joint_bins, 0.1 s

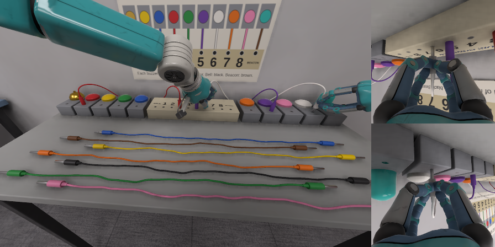R joints 40 78 -63 81 140 -21 -106, 559 -452 80, 66 43 -62, 3 81 59, 4, tips 0 -4 121, 5 0 122, 0 14 122, -15 0 122. L joints 81 18 -92 74 38 -40 22, 588 -64 80, 61 -40 -69, 1 87 -50, 5, tips 0 3 120, 6 0 121, 0 -15 121, -14 0 121. Torso joints 428. Base. Head 0 35. Camera 165 0 277, 82 0 -57, 0 -100 0

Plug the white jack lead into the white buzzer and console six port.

126 124 130 124 128 127 125 0 128 129 127 127 128 126 128 127 127 129 128 127 125 126 127 124 126 130 128 0 128 128 128 128 128 127 127 129 127 128 128 127 128 128 128 128 128 128
